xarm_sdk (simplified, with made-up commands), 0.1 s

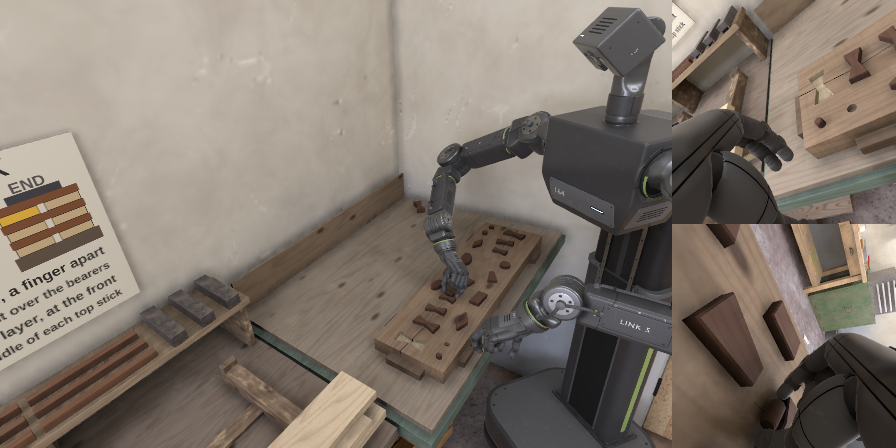R 391 -127 72, 43 21 -88, -43 90 1, 17, tips 12 19 105, 13 60 105, 5 36 62, -9 33 56, -18 33 50. L 459 175 155, 4 -3 -100, -82 57 -5, 50, tips 13 -8 104, 20 -70 105, 6 -71 106, -8 -34 55, -18 -33 50. Base. Camera 884 708 837, -18 -86 -47, -96 27 -11
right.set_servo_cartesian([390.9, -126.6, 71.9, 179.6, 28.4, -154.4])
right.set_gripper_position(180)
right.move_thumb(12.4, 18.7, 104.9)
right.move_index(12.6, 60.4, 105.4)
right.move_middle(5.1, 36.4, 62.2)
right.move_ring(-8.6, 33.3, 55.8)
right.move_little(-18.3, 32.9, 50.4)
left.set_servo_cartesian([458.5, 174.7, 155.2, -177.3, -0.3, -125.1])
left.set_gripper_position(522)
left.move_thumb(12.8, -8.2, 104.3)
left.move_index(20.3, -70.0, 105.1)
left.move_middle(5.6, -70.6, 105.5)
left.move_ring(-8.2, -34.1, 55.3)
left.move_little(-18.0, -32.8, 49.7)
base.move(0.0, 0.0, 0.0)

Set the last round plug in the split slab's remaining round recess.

right.set_servo_cartesian([390.7, -126.3, 71.6, 179.6, 28.3, -154.4])
right.set_gripper_position(102)
right.move_thumb(12.5, 25.2, 104.9)
right.move_index(12.6, 55.5, 105.4)
right.move_middle(5.0, 36.4, 63.0)
right.move_ring(-8.6, 33.3, 55.9)
right.move_little(-18.0, 33.0, 50.7)
left.set_servo_cartesian([458.4, 174.9, 155.2, -177.2, -0.3, -125.1])
left.set_gripper_position(523)
left.move_thumb(12.1, -8.8, 104.5)
left.move_index(20.3, -69.7, 105.1)
left.move_middle(5.6, -70.1, 105.5)
left.move_ring(-8.2, -34.3, 55.4)
left.move_little(-17.9, -32.8, 49.7)
base.move(-0.1, -0.1, 0.0)
